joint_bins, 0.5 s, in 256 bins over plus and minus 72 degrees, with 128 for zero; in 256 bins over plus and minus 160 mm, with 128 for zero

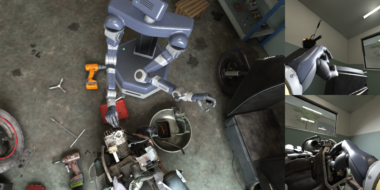R joints 20 12 -38 78 -13 10 49, 613 -35 356, 70 58 -43, 62 -18 77, 14, tips 15 32 124, 24 62 125, 6 61 126, -10 40 66, -22 39 60. L joints -40 52 83 113 -35 15 14, 453 484 677, 66 75 4, 41 -31 -86, 12, tips 18 -28 106, 17 -66 108, 6 -43 74, -10 -40 66, -22 -39 60. Torso joints 22. Base. Camera 881 62 1641, -38 1 -92, -24 97 11

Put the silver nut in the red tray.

129 128 127 129 129 126 129 0 129 134 127 127 124 127 128 124 127 128 128 127 128 128 128 128 128 128 128 128 128 128 34 128 128 128 128 128 128 128 128 128 128 128 128 128 128 128 128 128 128 128
